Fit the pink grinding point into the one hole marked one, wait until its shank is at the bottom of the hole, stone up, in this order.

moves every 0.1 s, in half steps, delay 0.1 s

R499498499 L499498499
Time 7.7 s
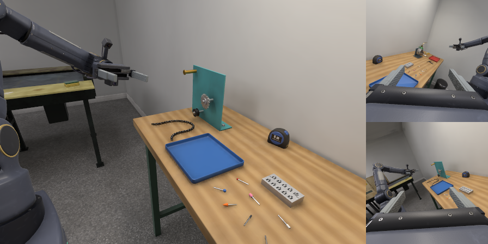C526 R522529259484507598595529514110e467481206 L461538398578507438440480423110e377492381

L512504492501502501500
L533514480506504503487
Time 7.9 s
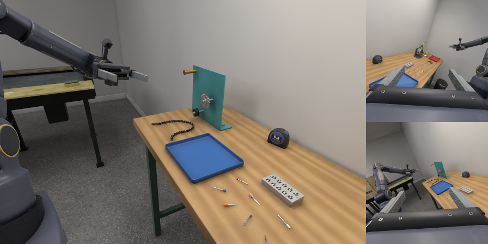C526 R522529259484507598595529514110e467481206 L462539398578508437440480423110e377492382

L559526466510506505500
L578534457511508506481
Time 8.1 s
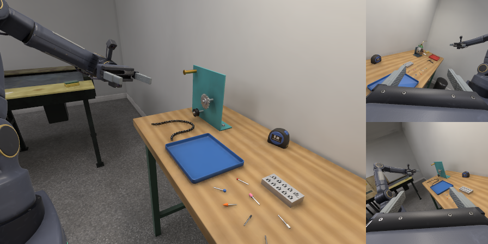C526 R522529259484507598595529514110e467481206 L468541394576511436438481424097e379493383

L588538450513510507500
L592540449514510509486
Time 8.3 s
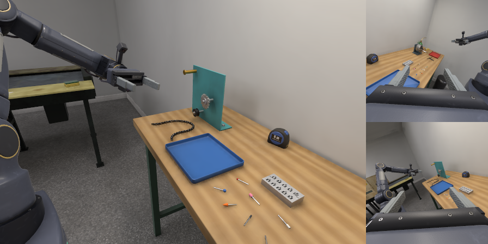C526 R522529259484507598595529514110e467481206 L478546389573515433436483426084e383495387

L591542450514510509500
L592544449515510508487
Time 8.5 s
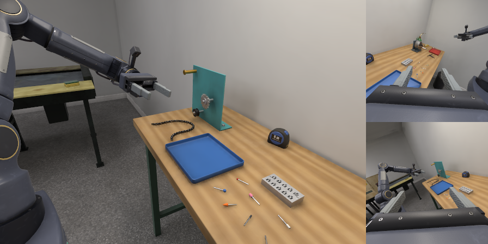C526 R522529259484507598595529514110e467481206 L488550384569521431433484427070e389498391

L588542450515510508500
L589542449517512509486
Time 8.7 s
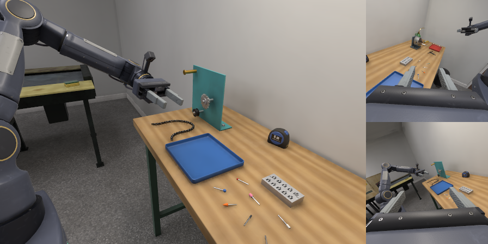C526 R522529259484507598595529514110e467481206 L498555379566527430430486430058e396501394

L589546449518512508500
L586548452517512506487e584536514
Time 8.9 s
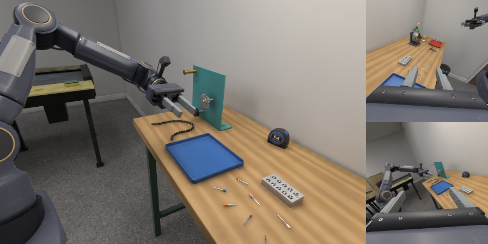C526 R522529259484507598595529514110e467481206 L505559375562532428428488432044e401503395

L585548453517512506500e589536507
L585550450518512508487e598534496
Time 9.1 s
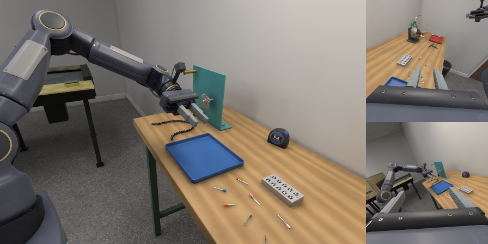C526 R522529259484507598595529514110e467481206 L517566368557539427424490436031e415508397

L584554449518514508500
L579560450521514508500
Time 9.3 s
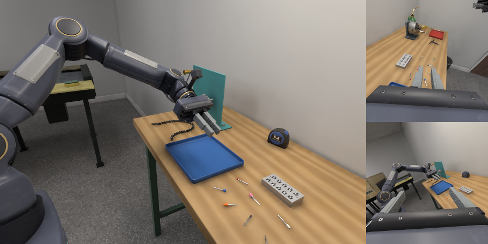C526 R522529259484507598595529514110e467481206 L524570364553544427422492438018e420510397

L576564450522516506500
L571568453522518506500
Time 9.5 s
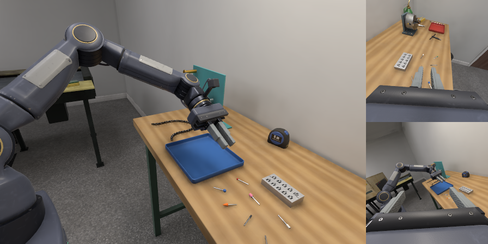C526 R522529259484507598595529514110e467481206 L535578358546552428417495444018e437516392

L558572456522518506500
L545568463524518505500
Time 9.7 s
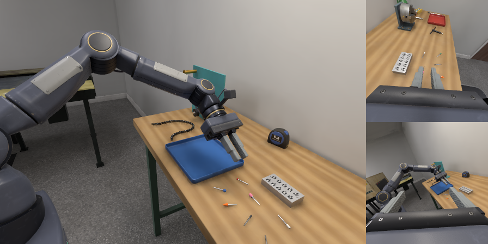C526 R522529259484507598595529514110e467481206 L541584354541557429415496448018e442518390

L528556474520516503500
L513544482514512503500
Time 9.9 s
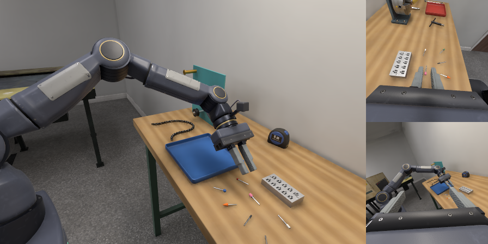C526 R522529259484507598595529514110e467481206 L545591350535564431411499454018e451523385

L505528490510506502500
hold
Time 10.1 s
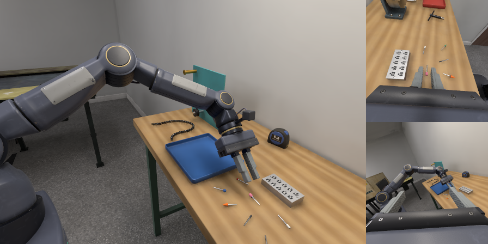C526 R522529259484507598595529514110e467481206 L546596348531568433409500458018e456526381

hold
hold
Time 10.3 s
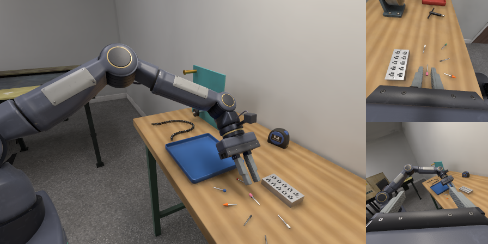C526 R522529259484507598595529514110e467481206 L547597348531568434409500458018e456526381

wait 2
L496496501
hold
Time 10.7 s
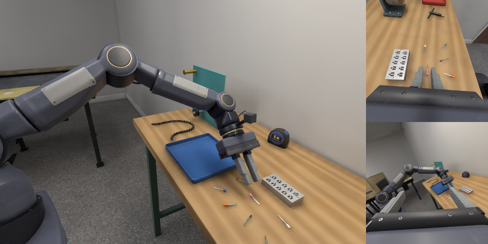C526 R522529259484507598595529514110e467481206 L546596348531568434409500458018e456526381

hold
L496502498
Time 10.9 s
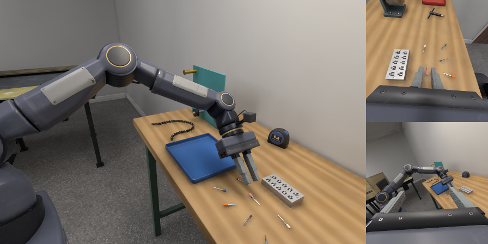C526 R522529259484507598595529514110e467481206 L546596348531568434409500458018e456525381

L497514494
L500526492500498500500
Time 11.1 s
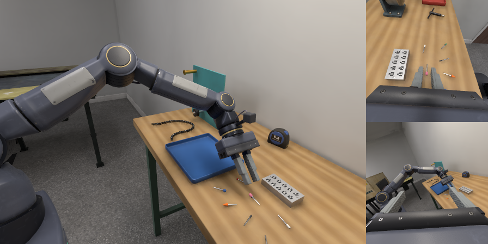C526 R522529259484507598595529514110e467481206 L546597348531568434409500458018e456525382

L502532490
L500530492
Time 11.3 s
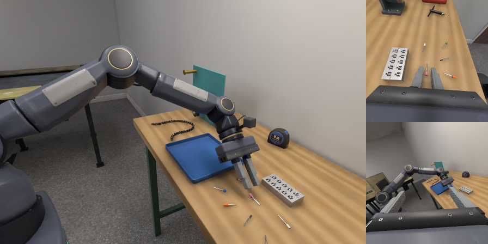C526 R522529259484507598595529514110e467481206 L547600347531568434410500457018e457527381

L499524493
L500518494
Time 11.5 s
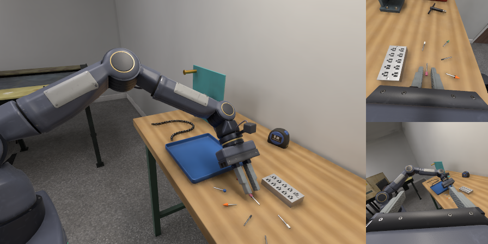C526 R522529259484507598595529514110e467481206 L547604346531568434410500457018e458529381

L500510497
L499506499
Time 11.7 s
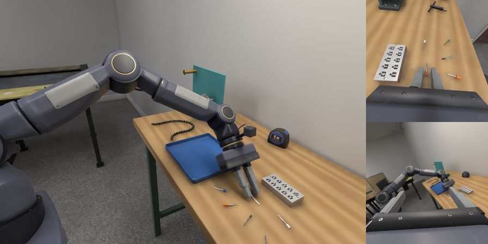C526 R522529259484507598595529514110e467481206 L547606346532568434410500457018e458530381

L497502500
hold
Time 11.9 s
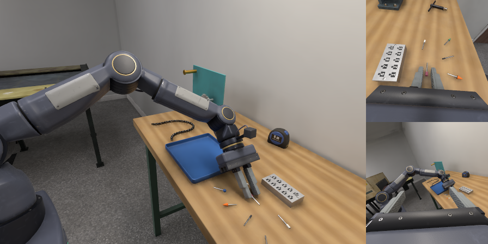C526 R522529259484507598595529514110e467481206 L547606345532568434410500457018e458531381

L497498500500498500495
hold
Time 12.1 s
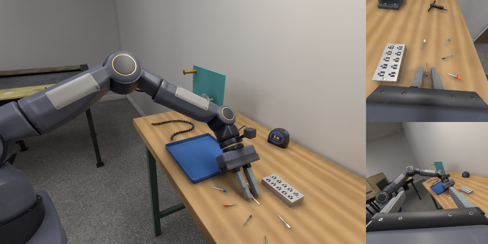C526 R522529259484507598595529514110e467481206 L547606345532568434410500456018e458530381

L497498500500500500500
hold
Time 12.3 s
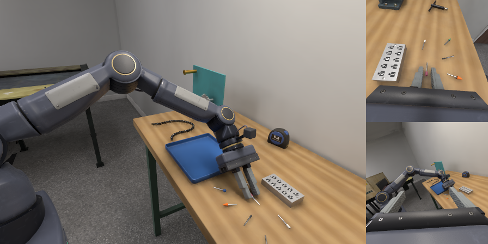C526 R522529259484507598595529514110e467481206 L547606345532568434410500456014e458530381

L499498501500500500496
hold
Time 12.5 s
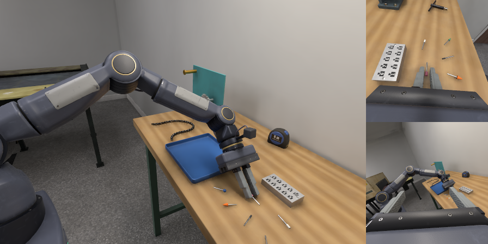C526 R522529259484507598595529514110e467481206 L547606346532568434410500456009e458530381

L497500500500500500497
hold
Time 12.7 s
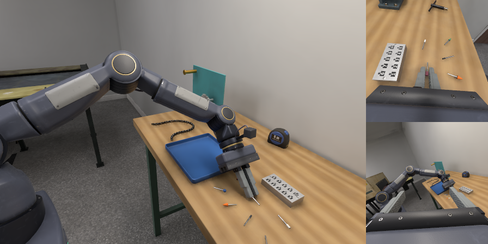C526 R522529259484507598595529514110e467481206 L547606346532568434410500456007e458530381

hold
L497500500508500503500
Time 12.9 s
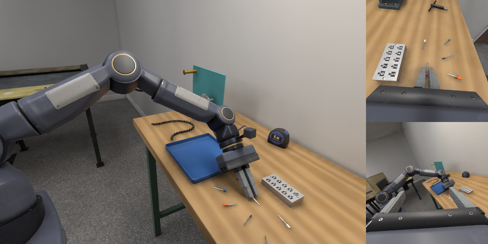C526 R522529259484507598595529514110e467481206 L547606346532568434410500456007e458530381

L497502500514500506500
L497502500511500506500
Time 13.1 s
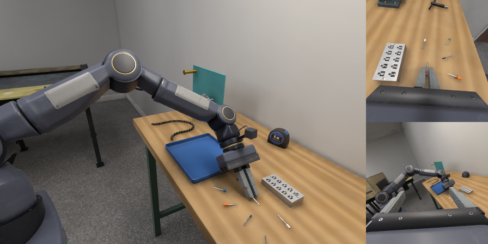C526 R522529259484507598595529514110e467481206 L547606345530572438410500456007e459528379

hold
hold
